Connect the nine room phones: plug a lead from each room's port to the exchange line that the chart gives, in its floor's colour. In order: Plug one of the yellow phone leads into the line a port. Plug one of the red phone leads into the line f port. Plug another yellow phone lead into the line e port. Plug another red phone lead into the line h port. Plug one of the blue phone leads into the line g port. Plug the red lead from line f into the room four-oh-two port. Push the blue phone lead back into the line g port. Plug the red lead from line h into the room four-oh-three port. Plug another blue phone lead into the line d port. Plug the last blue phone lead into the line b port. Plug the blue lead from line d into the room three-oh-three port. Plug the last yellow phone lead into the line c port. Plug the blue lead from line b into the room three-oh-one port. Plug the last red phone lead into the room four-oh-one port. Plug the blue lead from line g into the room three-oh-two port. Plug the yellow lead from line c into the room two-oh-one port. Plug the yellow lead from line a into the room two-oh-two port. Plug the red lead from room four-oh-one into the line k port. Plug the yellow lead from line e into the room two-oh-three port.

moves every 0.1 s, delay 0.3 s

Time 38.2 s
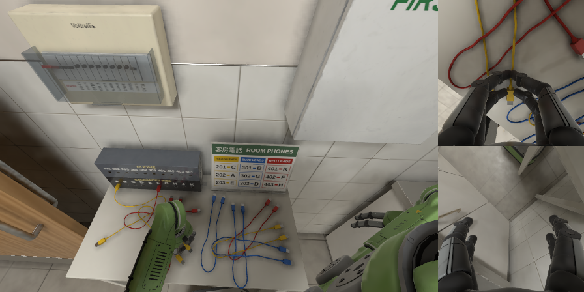C549 R631668296500600500428500570126t518426647i518574647m482574647r482426647e567629260 L462693301500600500568500573000t519504647i518495648m482487646r482512646e443639227

L478495509500492500500
L479496509500488500500
L480496509500484501500
L480497509500481501500
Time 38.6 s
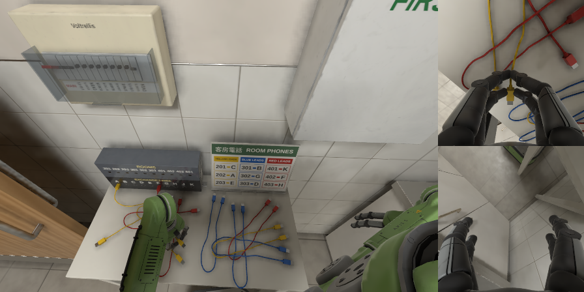C549 R631668296500600500428500570126t518426647i518574647m482574647r482426647e567629260 L454689304501600500563499578000t519504647i518495648m482487646r482512646e445638229

L480497508500479500500
L482497508500477500500
L482497508500477501500
L482498508500475501500
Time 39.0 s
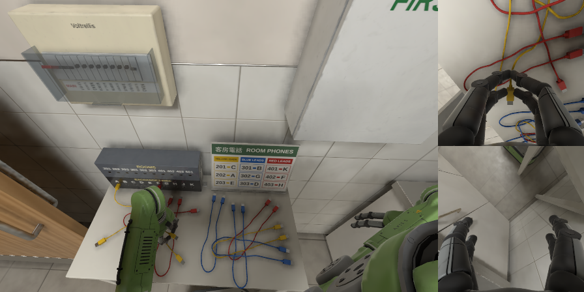C549 R631668296500600500428500570126t518426647i518574647m482574647r482426647e567629259 L446688309501600500540500592000t519504647i518495648m482488646r482512646e446638233

L483498508500474500500m500543470
L483498509500471500500
L482498510500468500500
L482499511500465501500
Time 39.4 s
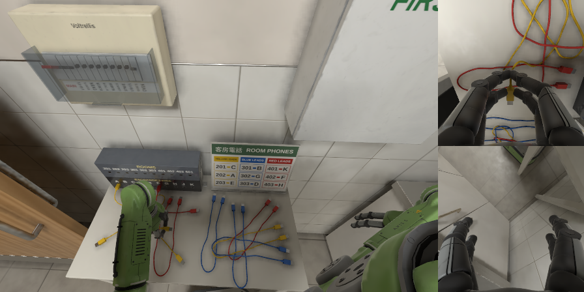C549 R631668296500600500428500570126t518426647i518574647m482574647r482426647e567629259 L438687312500600500503500600000t519504647i518495648m482487646r482511646e446639237

L483500512500463501500
L484500514500463500500
L484500515500463500500
L485500517500463500500
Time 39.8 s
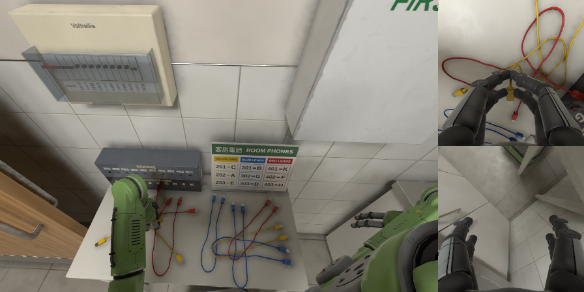C549 R631668296500600500428500570126t518426647i518574647m482574647r482426647e567629259 L431687318500600500453500588000t519504647i518495648m482487646r482511646e445640244

L486500519501464501500
L487499521501466501500
L488500523500468500500
L489499526500472500500
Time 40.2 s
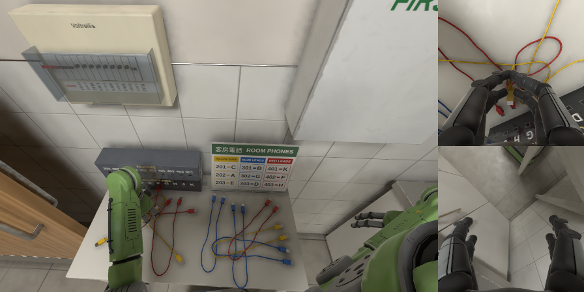C549 R631668296500600500428500570126t518426647i518574647m482574647r482426647e567629259 L425687325500600500414500551000t519504647i518495648m482488646r482512646e442641252

L489500528501477500500
L492504527501486500500
L494508524501494500500
L497509516
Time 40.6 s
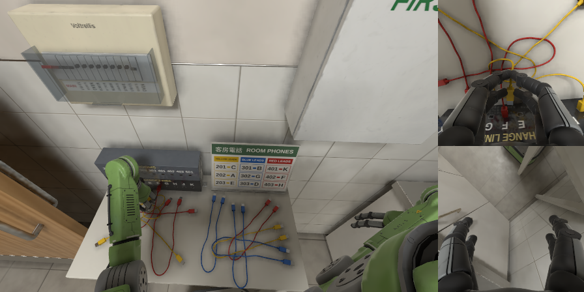C549 R631668296500600500428500570126t518426647i518574647m482574647r482426647e567629259 L420687337500600499401500511000t519504647i518495648m482488646r482512646e439640264

L499508507
L499505501
hold
hold
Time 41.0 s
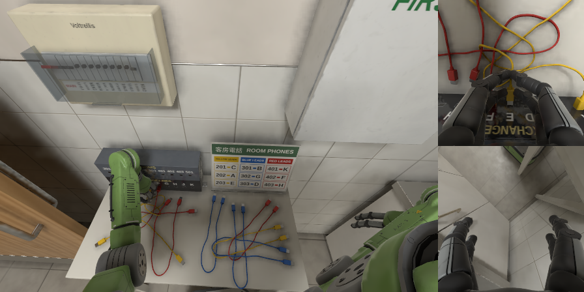C549 R631668296500600500428500570126t518426647i518574647m482574647r482426647e567629259 L419691344500600499400500505000t519504647i518495648m482488646r482512646e437638270

hold
hold
hold
hold
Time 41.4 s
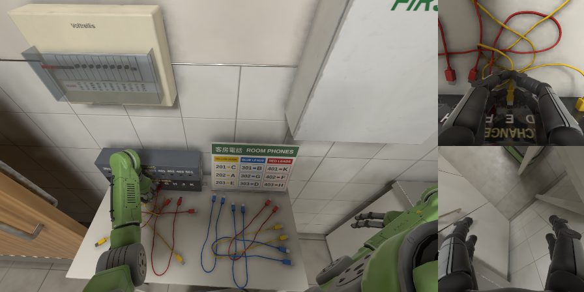C549 R631668296500600500428500570126t518426647i518574647m482574647r482426647e567629259 L419692345500600500400500506000t519504647i518495648m482488646r482512646e437638270

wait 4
L500500501
L501500503
L501499505
L500499505
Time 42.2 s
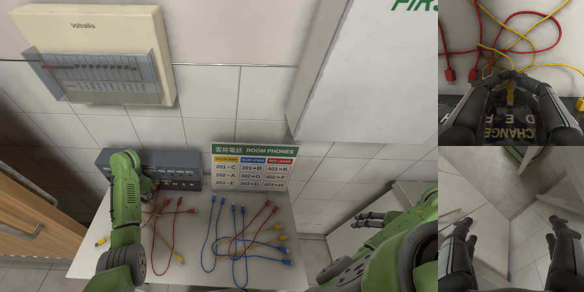C549 R631668296500600500428500570126t518426647i518574647m482574647r482426647e567629259 L419692345500600500400500506000t519504647i518495648m482488646r482512646e437638271

L499499505
L500499505
L500499505
L500499505
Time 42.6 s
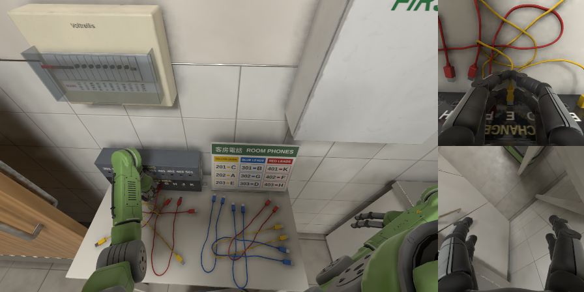C549 R631668296500600500428500570126t518426647i518574647m482574647r482426647e567629259 L419692347500600500400500506000t519504647i518495648m482488646r482512646e437637273

L500498506
L500499507
L500499508
L500498509
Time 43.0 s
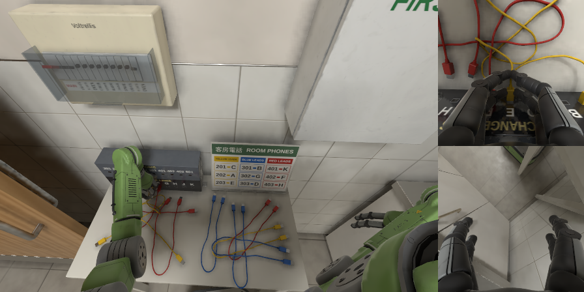C549 R631668296500600500428500570126t518426647i518574647m482574647r482426647e567629260 L419692350500600500400500505000t519504647i518495648m482488646r482512646e437636275

L500498510
L500500508
L500499505
L499499503
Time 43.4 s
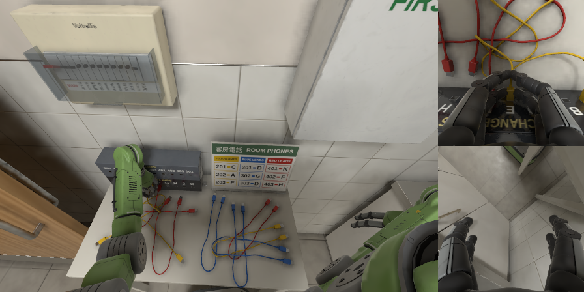C549 R631668297500600500428500570126t518426647i518574647m482574647r482426647e567629260 L419692352500600499400500505000t519504647i518495648m482488646r482512646e437636278

L499499501
L500499499
L500499499
L500499498
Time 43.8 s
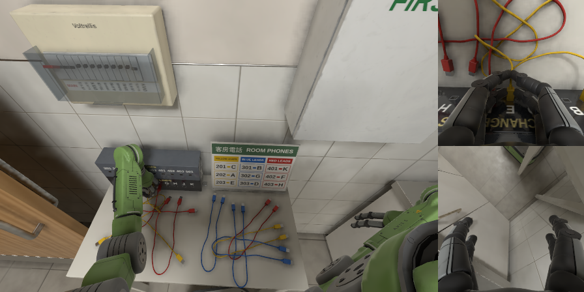C549 R631668296500600500428500570126t518426647i518574647m482574647r482426647e567629260 L419692351500600500400500506000t519504647i518495648m482488646r482512646e437636277

hold
hold
hold
hold
